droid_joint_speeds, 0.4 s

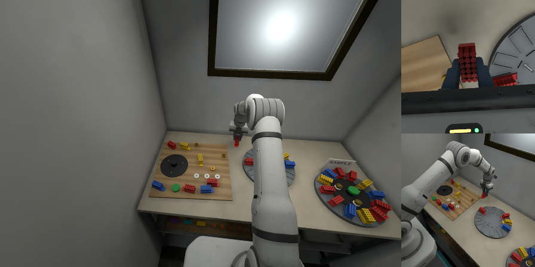R joints -1 57 70 -4 53 13, 738 -2 115, 1 -6 -100, -17 -98 6, 25. Torso joints 589. Base. Camera 7 158 807, 73 8 -67, 10 -99 0

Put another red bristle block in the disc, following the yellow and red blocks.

[0.37, 0.01, -0.04, -0.10, -0.05, -0.58, 0.85, 0.000, 0.000, 0.000, 0.000]
